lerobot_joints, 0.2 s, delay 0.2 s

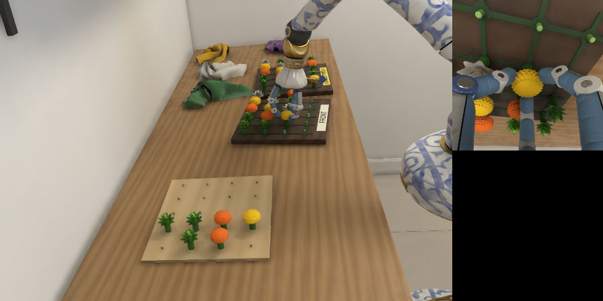R joints 32 44 -16 89 27 45 -126, 489 -350 60, 18 2 -98, 43 90 9, 31, tips 0 -23 146, 20 11 146, -22 11 146. Torso joints 511. Base. Camera 469 1045 663, 14 -88 -45, -99 -10 -11
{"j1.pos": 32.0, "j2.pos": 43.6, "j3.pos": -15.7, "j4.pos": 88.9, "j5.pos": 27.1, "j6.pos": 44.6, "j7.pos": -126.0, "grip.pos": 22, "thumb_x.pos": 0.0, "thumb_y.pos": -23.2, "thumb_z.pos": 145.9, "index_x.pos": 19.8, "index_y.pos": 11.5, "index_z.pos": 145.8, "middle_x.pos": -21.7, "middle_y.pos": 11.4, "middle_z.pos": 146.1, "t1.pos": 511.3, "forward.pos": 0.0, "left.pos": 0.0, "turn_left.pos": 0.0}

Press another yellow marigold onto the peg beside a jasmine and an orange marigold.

{"j1.pos": 32.0, "j2.pos": 43.3, "j3.pos": -15.8, "j4.pos": 89.0, "j5.pos": 27.0, "j6.pos": 44.8, "j7.pos": -125.9, "grip.pos": 25, "thumb_x.pos": 0.0, "thumb_y.pos": -25.5, "thumb_z.pos": 146.3, "index_x.pos": 21.1, "index_y.pos": 12.8, "index_z.pos": 146.1, "middle_x.pos": -23.1, "middle_y.pos": 12.6, "middle_z.pos": 146.4, "t1.pos": 511.7, "forward.pos": 0.1, "left.pos": 0.3, "turn_left.pos": 0.0}
